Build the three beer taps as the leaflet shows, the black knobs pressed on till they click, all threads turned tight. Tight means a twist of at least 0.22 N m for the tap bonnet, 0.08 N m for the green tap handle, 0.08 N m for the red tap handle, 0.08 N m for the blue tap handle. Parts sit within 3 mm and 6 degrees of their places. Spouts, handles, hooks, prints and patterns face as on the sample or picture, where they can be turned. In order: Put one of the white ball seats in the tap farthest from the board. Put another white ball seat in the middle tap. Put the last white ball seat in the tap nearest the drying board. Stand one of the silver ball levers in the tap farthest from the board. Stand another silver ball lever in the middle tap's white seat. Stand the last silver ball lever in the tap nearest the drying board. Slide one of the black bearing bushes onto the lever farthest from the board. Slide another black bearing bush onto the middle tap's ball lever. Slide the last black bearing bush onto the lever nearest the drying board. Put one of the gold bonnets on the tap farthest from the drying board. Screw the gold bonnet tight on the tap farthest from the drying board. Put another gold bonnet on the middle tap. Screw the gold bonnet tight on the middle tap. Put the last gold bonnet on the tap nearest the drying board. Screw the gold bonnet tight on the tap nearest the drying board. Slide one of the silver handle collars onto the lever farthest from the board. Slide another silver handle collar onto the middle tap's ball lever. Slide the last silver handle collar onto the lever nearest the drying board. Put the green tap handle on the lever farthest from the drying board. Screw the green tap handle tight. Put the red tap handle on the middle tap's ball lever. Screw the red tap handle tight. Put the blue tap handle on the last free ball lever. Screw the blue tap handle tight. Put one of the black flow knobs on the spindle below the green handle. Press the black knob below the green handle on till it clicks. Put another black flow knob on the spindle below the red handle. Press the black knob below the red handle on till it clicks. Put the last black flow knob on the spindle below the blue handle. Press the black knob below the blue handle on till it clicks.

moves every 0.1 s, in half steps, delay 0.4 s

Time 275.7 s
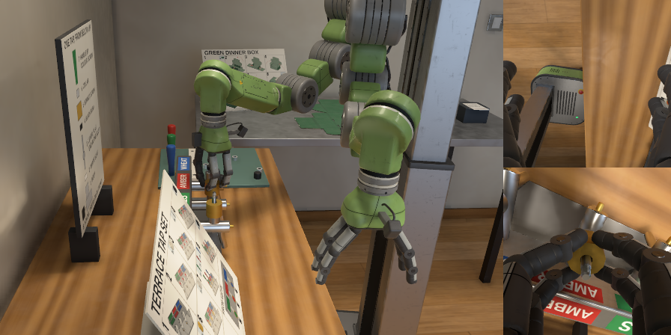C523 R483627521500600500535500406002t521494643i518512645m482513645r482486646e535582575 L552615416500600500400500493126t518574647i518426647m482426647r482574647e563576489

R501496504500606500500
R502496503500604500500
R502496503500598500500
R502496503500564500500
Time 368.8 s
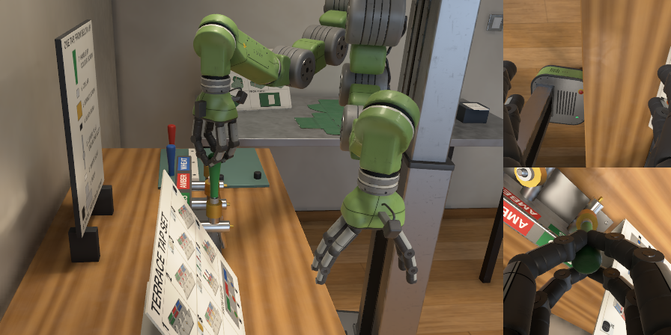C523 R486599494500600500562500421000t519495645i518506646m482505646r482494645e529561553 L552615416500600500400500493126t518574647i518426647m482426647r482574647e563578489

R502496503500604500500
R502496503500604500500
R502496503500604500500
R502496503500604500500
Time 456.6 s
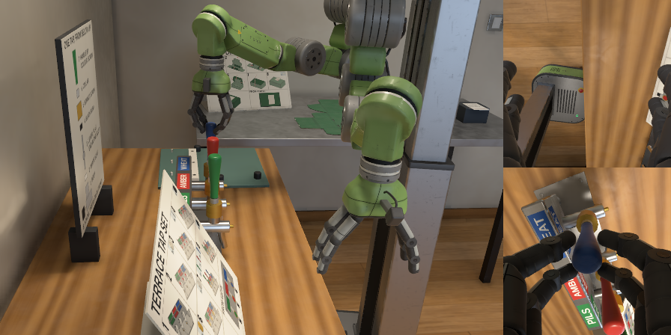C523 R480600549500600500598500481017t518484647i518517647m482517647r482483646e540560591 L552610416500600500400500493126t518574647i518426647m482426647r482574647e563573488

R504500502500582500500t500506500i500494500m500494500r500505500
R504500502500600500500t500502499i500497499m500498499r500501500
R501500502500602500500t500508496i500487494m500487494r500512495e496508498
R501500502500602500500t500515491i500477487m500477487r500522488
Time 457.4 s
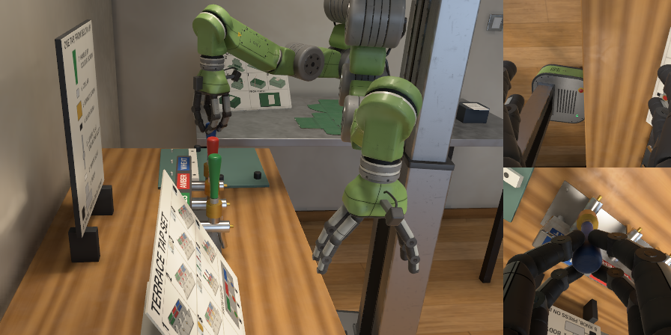C523 R480600549500600500545500411000t519493646i518507646m482507646r482492646e539564590 L552610416500600500400500493126t518574647i518426647m482426647r482574647e563573488

R502496503500602500500e499498498
R502498503498604501500e499500498
R502498503498596501500e500500500
R504498502500560500500t499512494i500480490m500482491r500518491
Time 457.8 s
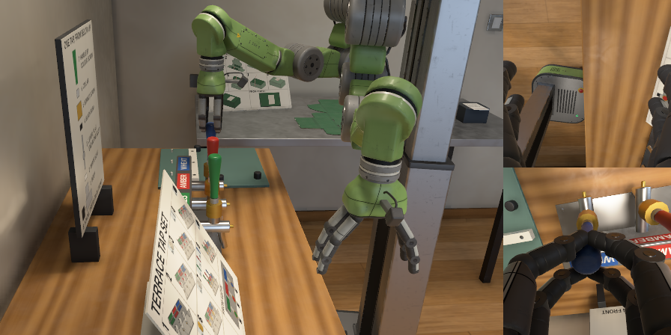C523 R480600548500600501478501402000t519495645i518506646m482505645r482494645e539564590 L552610416500600500400500493126t518574647i518426647m482426647r482574647e563573489

Rt499513493i500478488m500480489r500519489
Rt499516492i500476486m500477487r500522488
Rt499518490i500473484m500474485r500524486
R504498502500508500500
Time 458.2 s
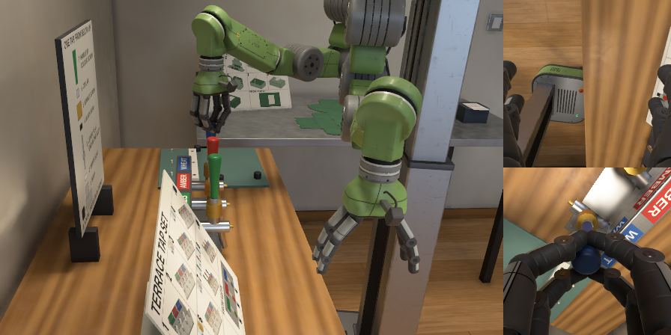C523 R480600549500600500420500440000t519495645i518506646m482506645r482495645e539564590 L552610416500600500400500493126t518574647i518426647m482426647r482574647e563573489

R502498503500544500500r500524485e499498498
R502498503500574500500e500496500
R504498502501556502500
R504496502501522502500
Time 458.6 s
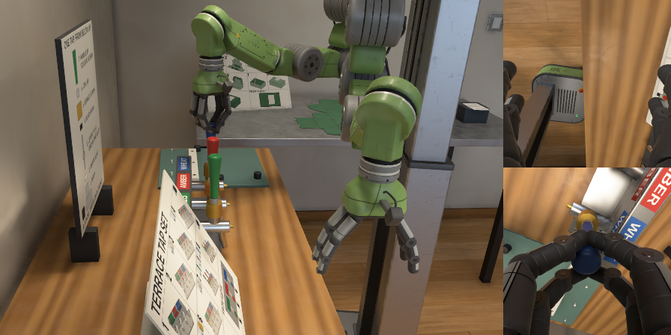C523 R480600549501600500417500444000t519495645i518505646m482506645r482495645e539564590 L552610416500600500400500493126t518574647i518426647m482426647r482574647e563573489

R504496502500506500500i500477485m500471484r500520487
Rr500520487
Rm500471483
hold
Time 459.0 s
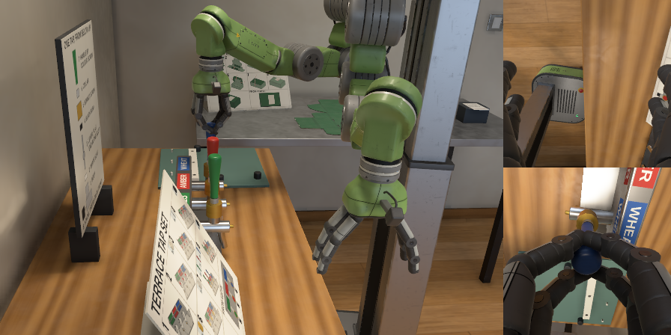C523 R480600549500600500403500477000t519492646i518502645m482508646r482499644e539564590 L552610416500600500400500493126t518574647i518426647m482426647r482574647e563572489

Rt499518490i500481487m500474485r500516489
R502494503t499505496i500496495m500490494r500502497
R502492503t499490500i500515501m500508499r500484502
R502488503t499485500i500522502m500514500r500477503
R502482503t500487501i500525503m500513501r500473504
R502474503t500492501i500529504r500469505
R502460503500500503500i500532504r500465505
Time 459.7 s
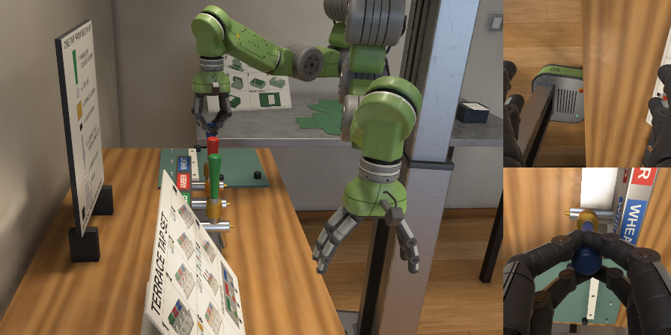C523 R480600549501600500403501478000t519491646i518502644m482510646r482499643e539564590 L552610416500600500400500493126t518574647i518426647m482426647r482574647e563572489

R505464506500492500500i500511501r500487501
R497464512500472500500i500498500r500502500
R489472524502442499500i500493500r500508500
R485484532502422499500i500494500r500508500e493482508
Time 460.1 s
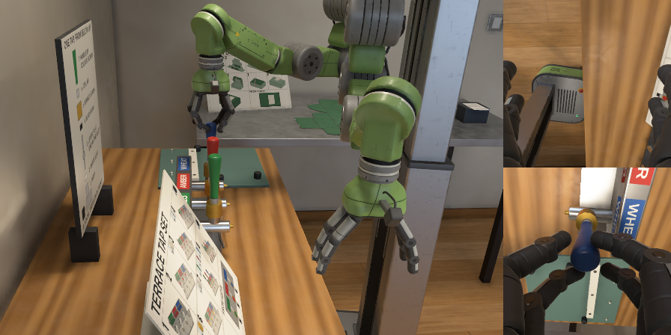C523 R479597549500600500402500478030t518477647i518523646m482523647r482476646e539560590 L552610416500600500400500493126t518574647i518426647m482426647r482574647e563572489

R484494535500414500500i500496500e493500511
R486500537500410500500i500498500e494504512
R487502536500410500500e494502512
R487502536500410500500e494502512
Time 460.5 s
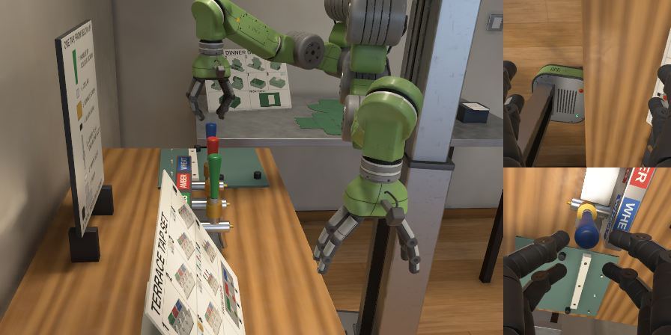C523 R478590553500600500419500442033t518476647i518525646m482523647r482474647e538554592 L552610416500600500400500493126t518574647i518426647m482426647r482574647e563573489

R484500538500410500500e491500512
R481500540500410500500e491500512
R479502545500410500500e491500515
R475504555500410500500e489498519
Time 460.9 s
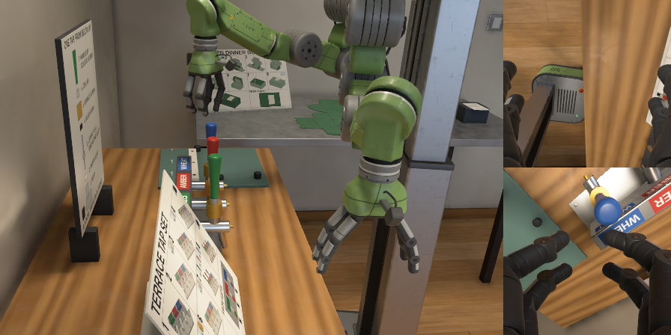C523 R474590560500600500465500406031t518476647i518524646m482523647r482476647e537555595 L552610417500600500400500493126t518574647i518426647m482426647r482574647e563573488

R468504569501412502500e487498523
R463506583501424502500e483500526
R461510592500444500500e478504530
R472522584500466500500
